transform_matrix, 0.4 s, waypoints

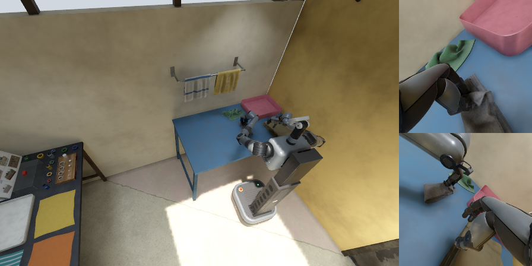R 484 -224 155, 0 -1 -100, 95 32 -1, 50, tips 17 13 123, 27 80 125, 6 80 125, -16 80 121. L 672 -26 44, -14 -2 -99, -99 -7 14, 1, tips 15 -28 122, 23 -45 123, 6 -46 124, -13 -47 121. Base. Camera -526 925 1469, 62 -21 -75, -28 -96 5
right matrix: -0.325 0.946 -0.003 0.484 0.946 0.325 -0.011 -0.224 -0.009 -0.006 -1.000 0.155; gripper: 0.050; thumb: 0.017 0.013 0.123; index: 0.027 0.080 0.125; middle: 0.006 0.080 0.125; ring: -0.016 0.080 0.121
left matrix: 0.069 -0.988 -0.139 0.672 -0.998 -0.067 -0.017 -0.026 0.008 0.140 -0.990 0.044; gripper: 0.001; thumb: 0.015 -0.028 0.122; index: 0.023 -0.045 0.123; middle: 0.006 -0.046 0.124; ring: -0.013 -0.047 0.121
base: 0.000 0.000 0.000

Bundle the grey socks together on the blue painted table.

right matrix: -0.325 0.946 -0.003 0.484 0.946 0.325 -0.011 -0.224 -0.010 -0.006 -1.000 0.155; index: 0.026 0.080 0.125; middle: 0.006 0.080 0.124
left matrix: 0.074 -0.995 -0.062 0.671 -0.997 -0.073 -0.013 -0.027 0.008 0.063 -0.998 0.044; gripper: 0.000; thumb: 0.017 -0.034 0.121; index: 0.024 -0.060 0.126; middle: 0.006 -0.059 0.125; ring: -0.014 -0.064 0.122
